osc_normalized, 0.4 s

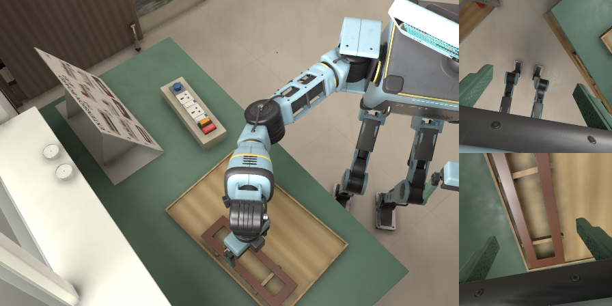R 637 -443 130, -1 0 -100, -84 54 1, 106. L 462 17 259, 0 0 -100, 0 -100 0, 110. Base. Camera 1002 -358 1204, -50 -16 -85, -23 97 -4

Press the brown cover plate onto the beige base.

[0.006, 0.007, -0.044, 0.000, 0.000, 0.000, -0.93, 0.000, 0.000, 0.000, 0.000, 0.000, 0.000, -1.00, 0.000, 0.000, 0.000]
